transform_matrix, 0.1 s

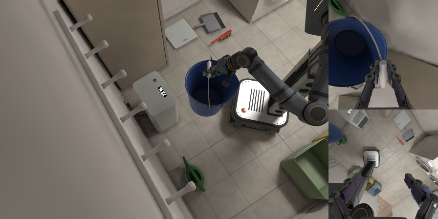R 308 -302 1486, 0 0 -100, 0 -100 0, 106. L 509 337 1210, 59 1 -81, 81 9 58, 18. Camera 506 871 2213, 16 -29 -94, -97 -24 -9
right matrix: 1.000 0.000 -0.002 0.308 0.000 -1.000 0.000 -0.302 -0.002 0.000 -1.000 1.486; gripper: 0.106
left matrix: -0.078 0.807 0.585 0.509 0.996 0.089 0.010 0.337 -0.045 0.584 -0.811 1.210; gripper: 0.018

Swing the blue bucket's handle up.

right matrix: 1.000 0.000 -0.001 0.308 0.000 -1.000 0.000 -0.302 -0.001 0.000 -1.000 1.486
left matrix: -0.188 0.765 0.616 0.532 0.981 0.174 0.084 0.377 -0.043 0.620 -0.783 1.273; gripper: 0.000
